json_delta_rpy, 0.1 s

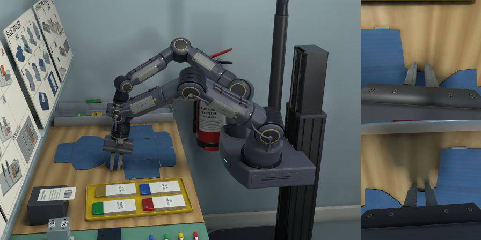R 615 -282 795, 18 -2 -98, -98 -8 -18, 16. L 622 89 795, 18 1 -98, 98 -10 18, 16. Base. Camera 586 1734 1641, -12 -92 -37, -99 13 0

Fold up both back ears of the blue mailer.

{"right": {"position": {"x": -0.8, "y": 0.3, "z": -0.4}, "rotation": {"roll": 0.5, "pitch": -0.1, "yaw": -2.8}}, "left": {"rotation": {"roll": -0.5, "pitch": 0.0, "yaw": 2.9}}}
